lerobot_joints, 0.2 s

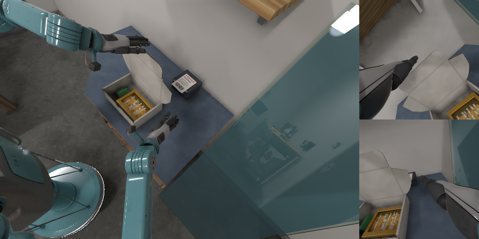R joints 74 69 -59 120 63 -48 94, 565 -210 146, 18 74 -64, 93 -33 -12, 30, tips 57 104 74, 26 143 97, 5 153 102. L joints 121 11 -86 85 58 -85 75, 623 -4 269, 24 0 -97, -97 0 -24, 29, tips 56 -104 74, 27 -144 97, 5 -153 102. Torso joints 208. Base. Camera 385 -418 735, 42 22 -88, 70 -69 16
{"right_j1.pos": 74.1, "right_j2.pos": 68.9, "right_j3.pos": -59.0, "right_j4.pos": 119.6, "right_j5.pos": 63.2, "right_j6.pos": -47.7, "right_j7.pos": 94.0, "right_grip.pos": 31, "right_thumb_x.pos": 56.7, "right_thumb_y.pos": 103.6, "right_thumb_z.pos": 74.3, "right_index_x.pos": 26.3, "right_index_y.pos": 143.5, "right_index_z.pos": 97.1, "right_middle_x.pos": 4.6, "right_middle_y.pos": 153.2, "right_middle_z.pos": 101.9, "left_j1.pos": 121.1, "left_j2.pos": 11.0, "left_j3.pos": -86.0, "left_j4.pos": 85.4, "left_j5.pos": 58.4, "left_j6.pos": -85.3, "left_j7.pos": 74.7, "left_grip.pos": 31, "left_thumb_x.pos": 55.9, "left_thumb_y.pos": -103.9, "left_thumb_z.pos": 74.4, "left_index_x.pos": 26.7, "left_index_y.pos": -143.7, "left_index_z.pos": 97.0, "left_middle_x.pos": 4.5, "left_middle_y.pos": -153.0, "left_middle_z.pos": 102.2, "t1.pos": 208.2, "forward.pos": 0.0, "left.pos": 0.0, "turn_left.pos": 0.0}

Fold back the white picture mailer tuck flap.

{"right_j1.pos": 74.1, "right_j2.pos": 68.8, "right_j3.pos": -59.0, "right_j4.pos": 119.6, "right_j5.pos": 63.2, "right_j6.pos": -47.7, "right_j7.pos": 94.0, "right_grip.pos": 31, "right_thumb_x.pos": 56.2, "right_thumb_y.pos": 103.8, "right_thumb_z.pos": 74.2, "right_index_x.pos": 26.2, "right_index_y.pos": 143.5, "right_index_z.pos": 97.1, "right_middle_x.pos": 4.4, "right_middle_y.pos": 153.3, "right_middle_z.pos": 101.8, "left_j1.pos": 120.3, "left_j2.pos": 11.3, "left_j3.pos": -86.3, "left_j4.pos": 86.3, "left_j5.pos": 57.6, "left_j6.pos": -85.1, "left_j7.pos": 75.6, "left_grip.pos": 31, "left_thumb_x.pos": 55.7, "left_thumb_y.pos": -103.4, "left_thumb_z.pos": 74.6, "left_index_x.pos": 26.8, "left_index_y.pos": -143.6, "left_index_z.pos": 97.1, "left_middle_x.pos": 4.5, "left_middle_y.pos": -153.2, "left_middle_z.pos": 102.1, "t1.pos": 208.1, "forward.pos": 0.0, "left.pos": 0.0, "turn_left.pos": 0.0}
